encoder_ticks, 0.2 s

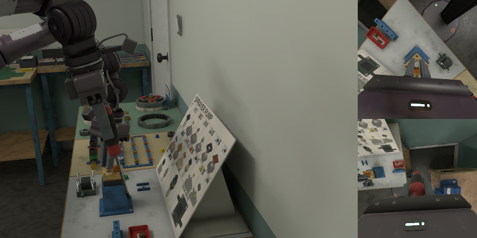R joints 155 45 -132 105 -82 33 -45, 483 -272 366, 21 0 -98, 7 -100 1, 29. L joints 111 25 -114 100 -65 27 30, 448 50 147, -16 -16 -97, -70 72 0, 14. Torso joints 730. Base. Camera 548 -1034 646, 9 94 -33, 99 -11 -3
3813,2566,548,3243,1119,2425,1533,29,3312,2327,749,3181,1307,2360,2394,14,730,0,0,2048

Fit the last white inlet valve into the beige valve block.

3814,2565,548,3242,1119,2425,1533,0,3305,2327,747,3177,1313,2362,2386,11,730,0,0,2048
